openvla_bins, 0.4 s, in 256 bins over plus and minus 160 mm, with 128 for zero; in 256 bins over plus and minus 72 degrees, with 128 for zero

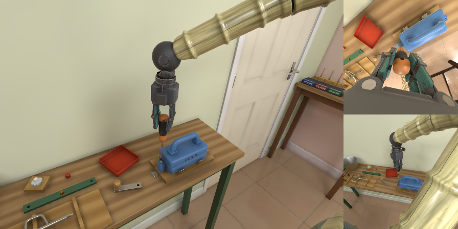R -30 28 711, -7 85 52, 97 17 -16, 33. Base. Camera 1514, 7 -84 -53

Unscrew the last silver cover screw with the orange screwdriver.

128 133 131 128 128 128 0 128 128 128
